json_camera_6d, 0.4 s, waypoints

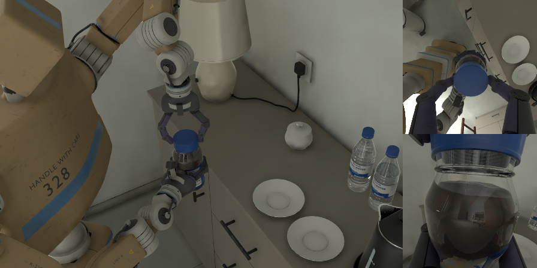R -13 57 1352, 42 -62 67, 90 20 -38, 0, tips 0 -11 135, 0 4 135. L -42 11 1258, 7 76 64, 100 -5 -4, 57, tips 0 39 146, 0 -34 146. Camera 1103, -6 -76 -65
{"right": {"position": [-0.013, 0.057, 1.352], "rotation": [-0.101, -0.761, -0.641, 0.902, 0.202, -0.381], "gripper": 0.000, "thumb": [0.000, -0.011, 0.135], "index": [0.000, 0.004, 0.135]}, "left": {"position": [-0.042, 0.011, 1.258], "rotation": [-0.001, -0.645, 0.764, 0.998, -0.051, -0.042], "gripper": 0.057, "thumb": [0.000, 0.039, 0.146], "index": [0.000, -0.034, 0.146]}}

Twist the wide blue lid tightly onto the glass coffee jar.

{"right": {"position": [-0.013, 0.056, 1.351], "rotation": [-0.088, -0.767, -0.636, 0.904, 0.206, -0.374], "gripper": 0.000, "thumb": [0.000, 0.008, 0.125], "index": [0.000, -0.021, 0.116]}, "left": {"position": [-0.042, 0.010, 1.260], "rotation": [0.788, -0.436, 0.434, 0.612, 0.481, -0.628], "gripper": 0.043, "thumb": [0.000, 0.007, 0.137], "index": [0.000, 0.011, 0.126]}}
